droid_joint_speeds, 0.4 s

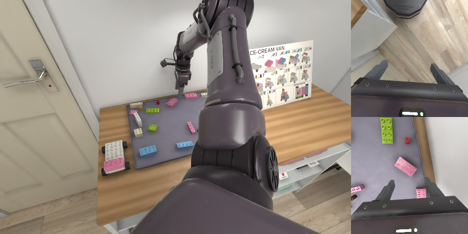R joints -31 128 -33 68 -16 54 -105, 391 -696 74, 10 7 -99, 56 -83 0, 76. L joints 121 21 -115 93 -76 28 159, 504 89 140, 0 0 -100, 0 100 0, 110. Torso joints 630. Base. Head -63 43. Camera 93 -77 546, 33 -65 -69, -89 -45 0

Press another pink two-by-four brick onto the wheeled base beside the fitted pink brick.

[0.19, -0.04, 0.06, 0.17, -0.21, -0.21, 0.56, 0.31, 0.01, 0.00, 0.00, 0.00, -0.01, 0.01, 0.00, 0.00, -0.004, 0.000, 0.000, 0.000, 0.00, 0.00]
